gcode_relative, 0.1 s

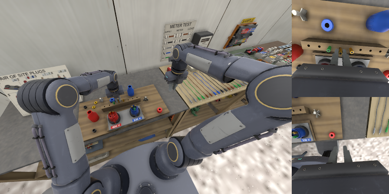R 371 -313 249, 0 0 -100, 0 -100 0, 17. L 515 21 99, 0 0 -100, 1 -100 0, 11. Base. Camera 44 -27 678, 58 -21 -78, -34 -94 0

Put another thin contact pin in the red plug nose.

T1 G91 G1 X-0.4 Y0.1 Z0.1
T2 G91 G1 X-0.3 Y0.3 Z12.3 A0.0 B0.0 C0.0 S0.0
